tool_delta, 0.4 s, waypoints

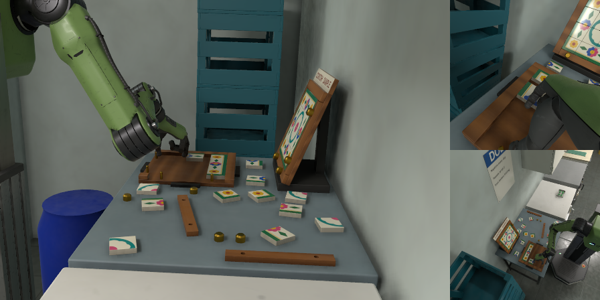R -153 409 1380, -10 96 27, 98 6 17, 41, tips 15 8 124, 15 85 125, 7 43 74, -10 40 66. Base. Camera 1283, 1 27 96, 100 -3 0

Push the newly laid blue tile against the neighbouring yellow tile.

R496520500498500501501t500501500i500500500m500500498r500500500 B500500500
